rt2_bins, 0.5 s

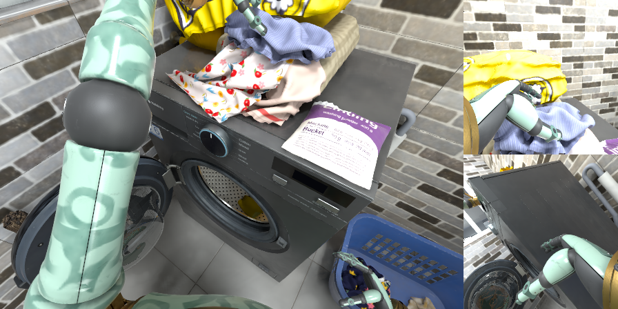R 288 -201 559, -15 99 4, 98 15 13, 81, tips 13 -10 103, 18 89 104, 3 90 105. L 541 85 1012, 14 -77 -63, -94 9 -33, 47, tips 13 1 105, 13 -80 105, 5 -37 62. Camera 127 21 1144, 59 19 -78, 30 -95 0

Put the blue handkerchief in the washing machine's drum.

0 128 128 128 128 128 128 0 128 128 128 128 128 128 128 128 128 140 119 103 131 135 129 140 128 122 128 128 134 128 128 128 128
